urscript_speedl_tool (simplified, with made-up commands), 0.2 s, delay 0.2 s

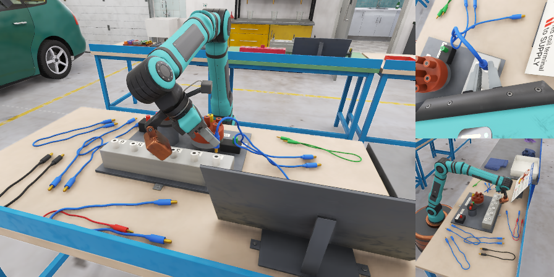R 14 335 571, 62 77 16, 25 0 -97, 14. Base. Camera 485, 0 50 87, 100 0 0

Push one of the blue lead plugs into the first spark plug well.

speedl(in_tool([-0.023, -0.001, 0.025, 0.00, 0.00, 0.00]), a=5)
rq_move(255)
set_base([0.000, 0.000, 0.00])
